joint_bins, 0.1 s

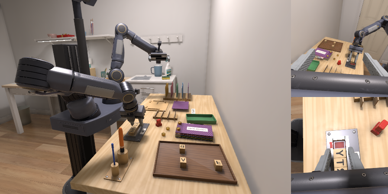R joints 56 52 67 119 131 -51 -58, 377 -134 812, -6 50 -86, 99 12 0, 38. L joints 37 1 3 111 61 88 60, 387 227 1102, 37 -92 -16, -93 -38 4, 110. Torso joints 437. Base. Camera 719 -820 1172, -37 88 -28, 93 38 -4

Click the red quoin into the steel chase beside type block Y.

128 127 130 128 130 126 128 89 128 128 128 128 128 128 128 255 128 128 128 128
